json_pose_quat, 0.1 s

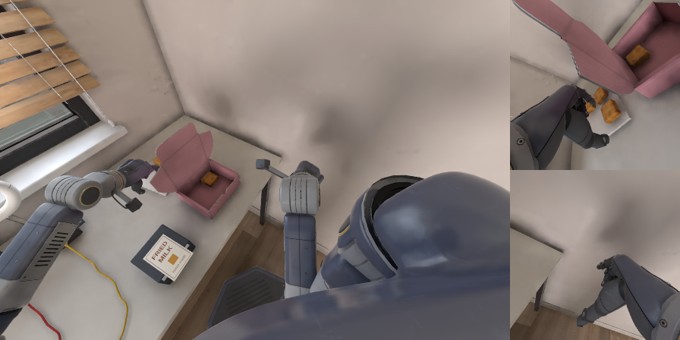R 326 -266 136, 22 -5 -97, 50 -85 16, 72, tips 15 -12 123, 16 105 124, 6 44 75, -10 40 66, -22 39 60. L 553 182 91, 31 9 -95, -67 73 -15, 45, tips 15 -5 125, 15 -88 125, 6 -44 74, -10 -40 66, -21 -39 59. Base. Camera 100 -28 606, 55 -23 -80, -39 -92 0
{"right": {"position": [0.326, -0.266, 0.136], "rotation": [0.057, 0.956, 0.269, 0.101], "gripper": 0.072, "thumb": [0.015, -0.012, 0.123], "index": [0.016, 0.105, 0.124], "middle": [0.006, 0.044, 0.075], "ring": [-0.010, 0.040, 0.066], "little": [-0.022, 0.039, 0.060]}, "left": {"position": [0.553, 0.182, 0.091], "rotation": [0.162, -0.368, 0.915, -0.018], "gripper": 0.045, "thumb": [0.015, -0.005, 0.125], "index": [0.015, -0.088, 0.125], "middle": [0.006, -0.044, 0.074], "ring": [-0.010, -0.040, 0.066], "little": [-0.021, -0.039, 0.059]}, "base": [0.000, 0.000, 0.000]}

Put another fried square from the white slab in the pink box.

{"right": {"rotation": [0.056, 0.956, 0.268, 0.102], "index": [0.016, 0.106, 0.124], "middle": [0.006, 0.043, 0.075], "ring": [-0.010, 0.040, 0.067], "little": [-0.021, 0.039, 0.060]}, "left": {"position": [0.579, 0.160, 0.087], "rotation": [0.151, -0.376, 0.914, -0.019], "thumb": [0.015, -0.005, 0.124], "index": [0.015, -0.087, 0.125], "ring": [-0.010, -0.040, 0.065]}}
